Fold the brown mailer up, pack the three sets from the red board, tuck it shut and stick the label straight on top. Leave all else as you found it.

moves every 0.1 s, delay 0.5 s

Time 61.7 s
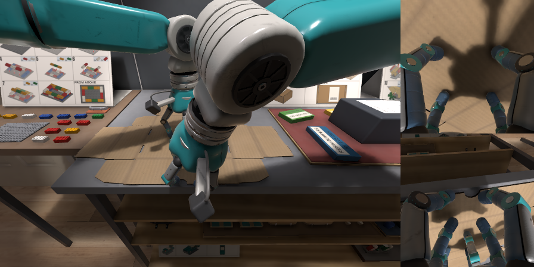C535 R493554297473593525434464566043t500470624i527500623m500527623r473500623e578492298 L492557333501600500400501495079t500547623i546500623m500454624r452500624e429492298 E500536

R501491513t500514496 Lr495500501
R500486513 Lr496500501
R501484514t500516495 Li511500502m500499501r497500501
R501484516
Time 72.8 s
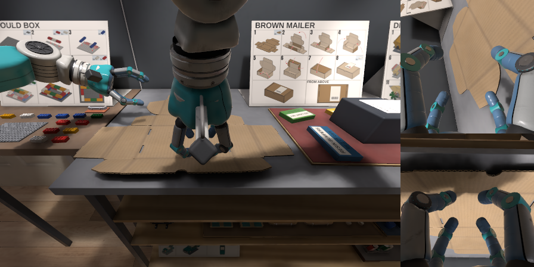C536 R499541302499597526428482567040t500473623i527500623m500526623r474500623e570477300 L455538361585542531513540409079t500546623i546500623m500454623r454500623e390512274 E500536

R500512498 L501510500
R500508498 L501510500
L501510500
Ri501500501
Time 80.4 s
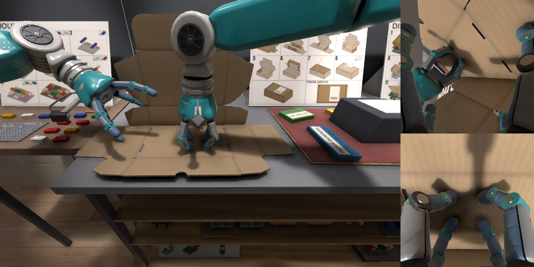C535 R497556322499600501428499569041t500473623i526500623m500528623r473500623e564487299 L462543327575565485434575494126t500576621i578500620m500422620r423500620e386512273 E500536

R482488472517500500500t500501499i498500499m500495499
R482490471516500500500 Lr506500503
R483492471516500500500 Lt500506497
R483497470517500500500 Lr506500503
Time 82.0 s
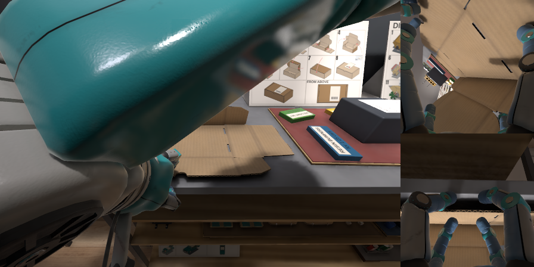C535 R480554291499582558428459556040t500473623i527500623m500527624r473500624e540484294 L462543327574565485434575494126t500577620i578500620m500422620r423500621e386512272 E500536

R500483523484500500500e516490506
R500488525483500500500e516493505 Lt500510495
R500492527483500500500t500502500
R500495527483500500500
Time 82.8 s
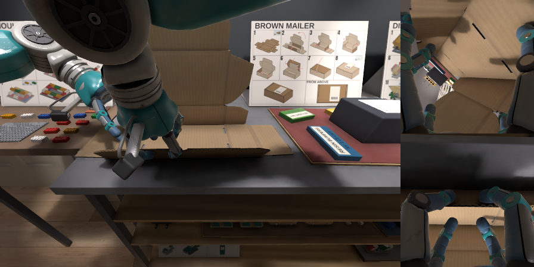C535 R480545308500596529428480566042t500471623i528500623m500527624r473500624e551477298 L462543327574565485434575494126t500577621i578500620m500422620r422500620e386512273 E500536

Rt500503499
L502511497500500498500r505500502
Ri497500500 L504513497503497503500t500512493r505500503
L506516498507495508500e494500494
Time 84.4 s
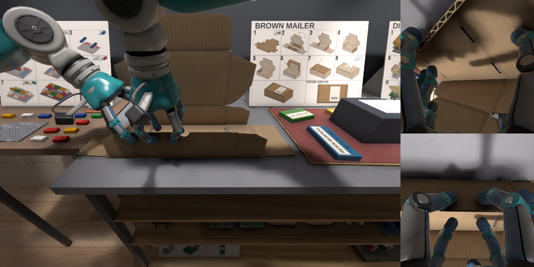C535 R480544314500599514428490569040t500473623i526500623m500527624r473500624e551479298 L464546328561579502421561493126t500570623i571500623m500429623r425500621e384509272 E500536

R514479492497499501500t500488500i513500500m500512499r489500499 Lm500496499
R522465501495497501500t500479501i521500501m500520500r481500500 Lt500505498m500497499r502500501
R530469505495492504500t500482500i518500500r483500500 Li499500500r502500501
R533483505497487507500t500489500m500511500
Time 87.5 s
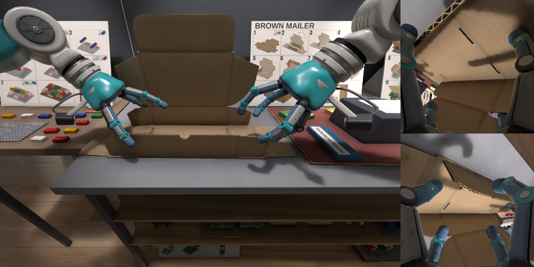C535 R529539315444582511419443515081t500453623i547500623m500547623r453500623e624486276 L464546328560580502420560495126t500569624i577500621m500426623r424500621e384509273 E500536

hold
L502512501
L502513501
hold
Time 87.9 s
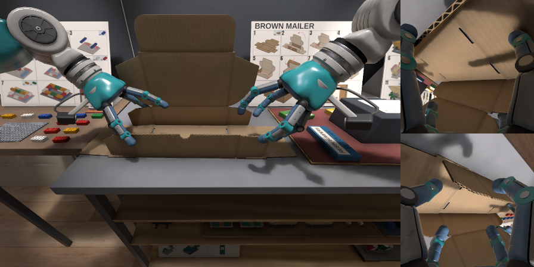C535 R529539315444582511419443515081t500453623i547500623m500547623r453500623e624486276 L464546328560580502420560494126t500569624i577500621m500426623r424500621e384509273 E500536

hold
L502512503
L502510504
L501509505
L501508505
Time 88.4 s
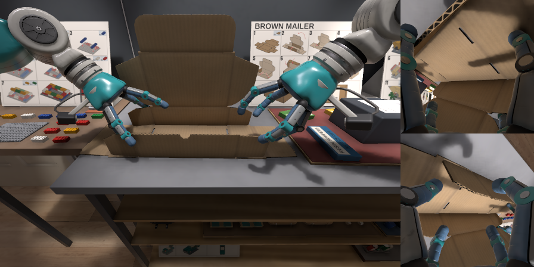C535 R529539315444582511419443515081t500453623i547500623m500547623r453500623e624486277 L464546329560580502420560494126t500569624i578500621m500426623r424500621e384509274 E500536

L500511503
L500514502
hold
Lt500506498
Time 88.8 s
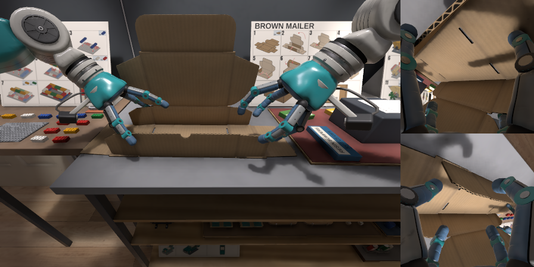C535 R529539315444582511419443515081t500453623i547500623m500547623r453500623e624486276 L465546329560580501420560494126t500568624i578500621m500426623r424500621e385509274 E500536

hold
hold
hold
L500514502499499497500
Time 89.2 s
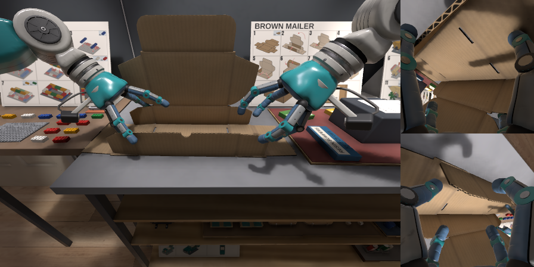C535 R529539315444582511419443515081t500453623i547500623m500547623r453500623e624486277 L465546330560580502420560494126t500568624i578500621m500426623r424500621e385509275 E500536

L501514503498498497500
L501514504497498498500
L501514504497497498500
L501514504497497498500
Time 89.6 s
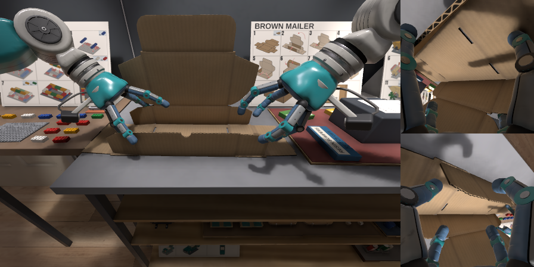C535 R529539315444582511419443515081t500453623i547500623m500547623r453500623e624486277 L465547330560580501420560494126t500568624i578500621m500426623r424500621e385509275 E500536

L501514504497497498500
L501514503
hold
hold
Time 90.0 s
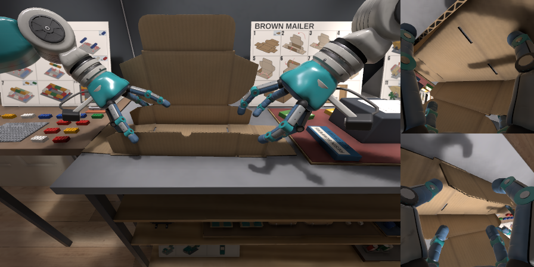C535 R529539315444582511419443515081t500453623i547500623m500547623r453500623e624486276 L465547331559581501419558490126t500568624i578500620m500426623r424500621e386508276 E500536

R501513505499502500500
R502525509499503500500
R501521517500503500500
R498508525
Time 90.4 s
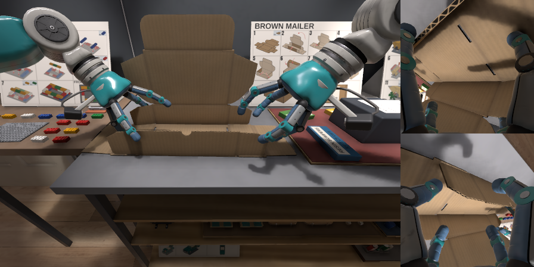C535 R529539315444582511419443515081t500453623i547500623m500547623r453500623e624486277 L465547332558582500419557486126t500567624i578500620m500426623r424500621e387508277 E500536

R492501527
R489500525
R484499520
R481499514
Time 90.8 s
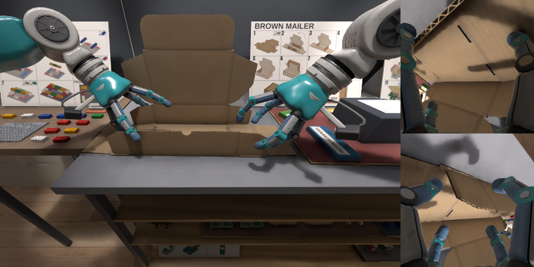C535 R530546318444582513420443518081t500453623i547500623m500547623r453500623e622490277 L465547332558582500419557486126t500567624i578500620m500426623r424500621e387508277 E500536

R485499508i496500501
R496499504i494500501e497497503
R514499503500499501500i493500501
R528499504500496500500i491500500
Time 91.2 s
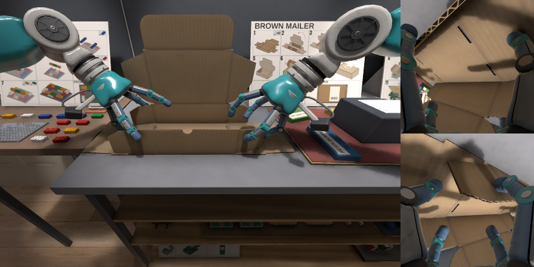C535 R525547328444582513420443518081t500453623i551500623m500547623r453500623e615491282 L465547332558582501419557486126t500567624i576500622m500426623r423500621e387508276 E500536

R536500507500494500500i491500500 L501513498499500497500
R534499511500493500500i492500500
R524500517500490500500i494500500
R513499521500488500500
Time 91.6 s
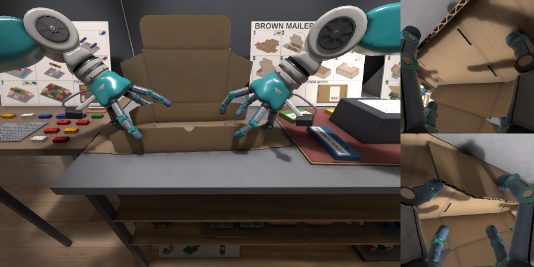C535 R524546330444582512420442517081t500453623i552500623m500547623r453500623e614491283 L465547332558582501419557486126t500566624i575500622m500426623r423500621e387508276 E500536

R500499516500488500500
R491499507500488500500i500500499
R487500501500489500500i503500500
R487499499500490500500i504500500
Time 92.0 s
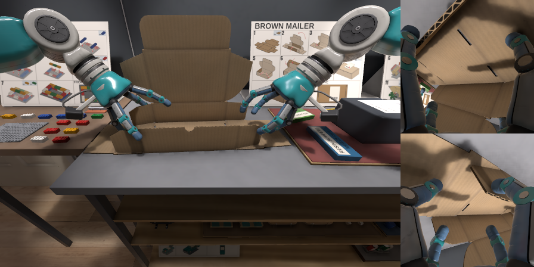C535 R537547334443582506418443508081t500453623i546500623m500547623r453500623e618491280 L465547332558582501419557486126t500566624i576500622m500426623r423500621e387508276 E500536

R491500492500493500500
R496500484500496499500i502500500
R498500479
R496499480499501500500e511496494
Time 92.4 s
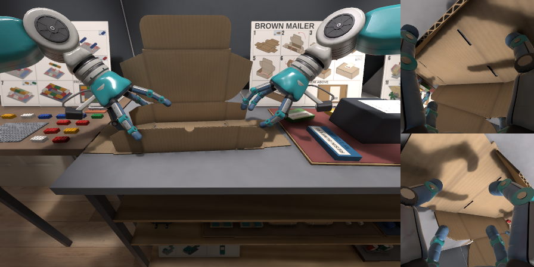C535 R535546338442582496419442493081t500452623i544500623m500547623r453500623e611492284 L465547332558582501419557486126t500565624i576500621m500426623r423500621e387508276 E500536

R487500487499508500500
R478500495500513501500i502500500
R472500499500511507500 L501513498
R471500500500507511500
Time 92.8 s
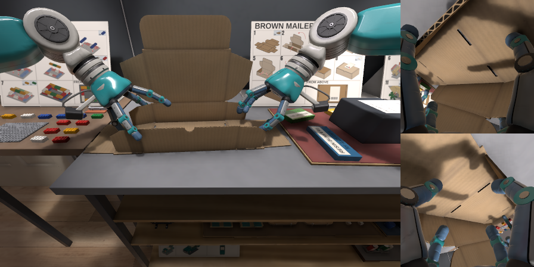C535 R533546332444582492419443487081t500452623i546500623m500547623r453500623e612492284 L465547332558582501419557486126t500565624i577500621m500426623r423500621e387508276 E500536

R470500501500504511500
R467500501500501508500
R464500500500500505500i504500500
R470500500500501503500
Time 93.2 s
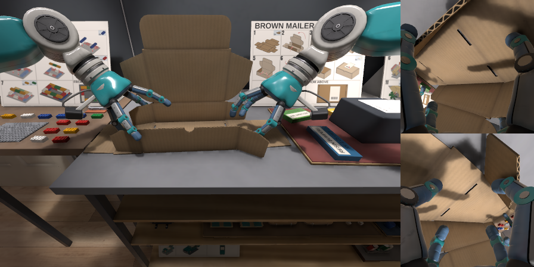C535 R525546328440580499420440498081t500452623i547500623m500547623r453500623e613493283 L465547332558582501419557486126t500565624i578500621m500426623r423500621e387508276 E500536

R499499500500501502500i505500500
R528498499i505500500e521495490
R545494499500500498500i505500500
R546490499500500496500t500504500i498500500m500496500r504500500
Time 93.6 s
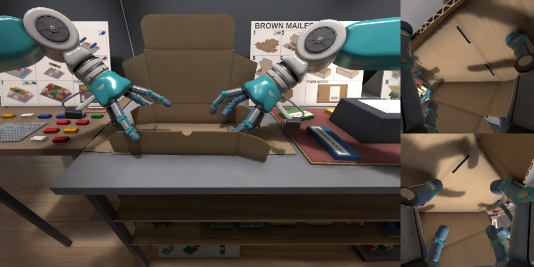C535 R512546329430572501428430501081t500452623i545500623m500547623r453500623e606498285 L465547332558582501419557487126t500566624i582500619m500426623r424500621e387508276 E500536

R540487500499505493500t500512500i489500500m500488500r512500500
R534487501498510491500t500512500
R525489503497514491500t500512500i488500500m500488500r512500500
R518494503497516492500t500511500i488500500m500488500r512500500
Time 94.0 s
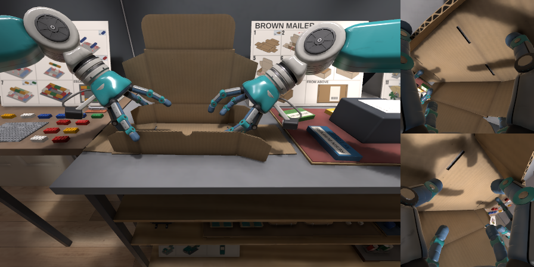C535 R519545328430571501429430501081t500452623i547500623m500547623r453500623e612497282 L465547332557582501419557487126t500566624i582500619m500426623r424500621e387508276 E500536

R513497503497517493500t500504499i493500499m500493499r507500499
R511497503497517493500t500513495i480500493m500481493r519500493
R511498504497517493500t500502499i496500499m500497499r503500499
R510499504497517493500t500509498i487500496m500487496r512500496
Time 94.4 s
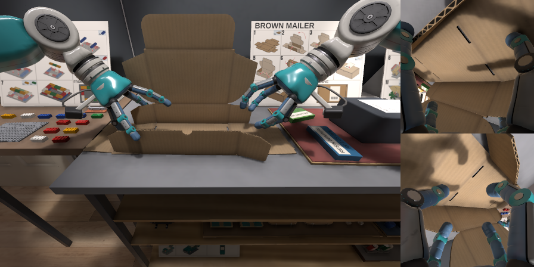C535 R534540329439579508422439513057t500465623i537500624m500536624r464500623e621488278 L465547332558582501419557487126t500566624i580500619m500426623r424500621e387508276 E500536

R511500503497517493500t500497503i505500503m500506503r494500503e500490502
R511500503497517494500e499490503
R513502503497517494500t500495502
R515506503497516494500r497500501
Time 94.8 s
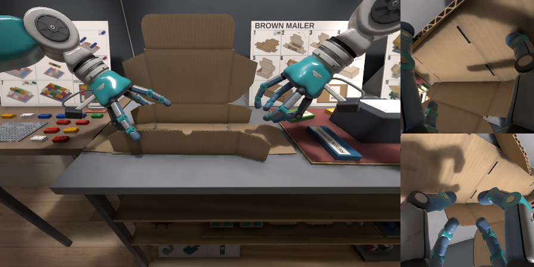C535 R540539330451585518422448535031t500477621i521500620m500521620r479500620e623483277 L465547332558582501419557487126t500566624i580500620m500426623r424500621e387508276 E500536

R521517503497513495500i502500500
R525526502498509496500
R518520500
hold
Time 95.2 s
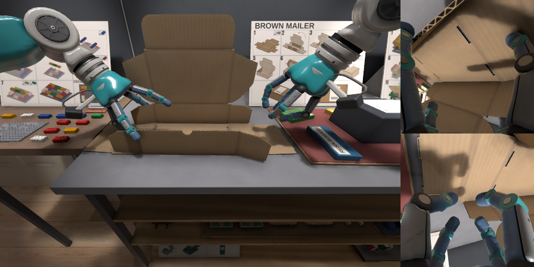C535 R545540331465590525429457556038t500474623i525500623m500526623r474500623e623480278 L465547332558582501419557487126t500566624i580500620m500426623r424500621e387508277 E500536

hold
hold
hold
hold
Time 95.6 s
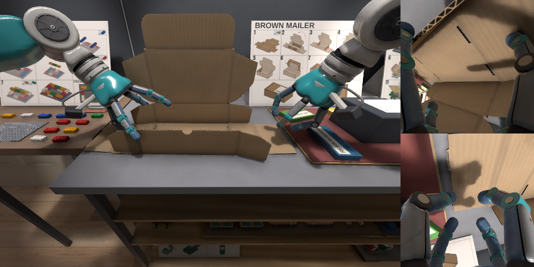C535 R554548332474593527435462566040t500473623i527500623m500527623r473500623e625482276 L465547332558582501419557487126t500566624i580500620m500426623r424500621e387508276 E500536

hold
R499499502
hold
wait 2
R495498499500493500500 L498513498
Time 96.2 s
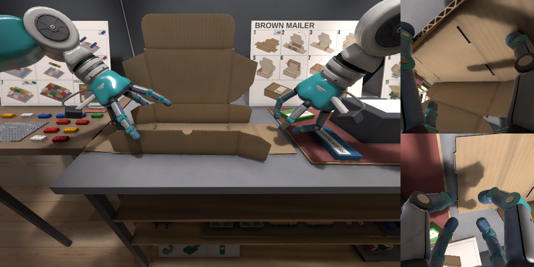C535 R554548332474593527435462566040t500473623i527500623m500527623r473500623e625482276 L465547332558582501419557487126t500566624i580500620m500426623r424500621e387508276 E500536

R489495498500486499500 L494513498
R486494497499483499500 L492512499
R485495497499482499500 L490512499
R485495497499482500500 L488511499
R485494497499483500500 L488511499
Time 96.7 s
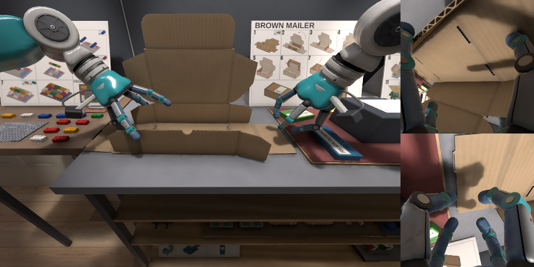C535 R554548332474593527434462565040t500473623i527500623m500527623r473500623e625482276 L465547332558582501419557487126t500566624i580500620m500426623r424500621e387508276 E500536

R485494497500483499500 L492512499
R486494497500482499500 L497513499
R486494498499482499500 L499514499
R485494498499483499500 L500516499
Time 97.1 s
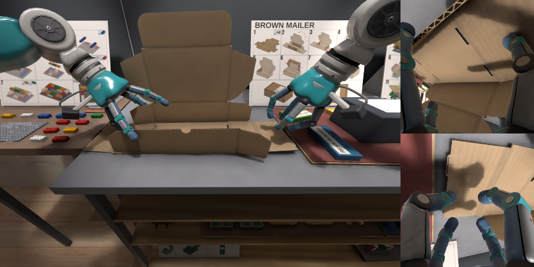C535 R548546330469593519419464547040t500473623i527500623m500527623r473500623e622481279 L463547332559581500420559487122t500561626i579500620m500426623r424500621e385508275 E500536

R485495498500483499500
R486495498500484500500
R491497499499490500500
hold
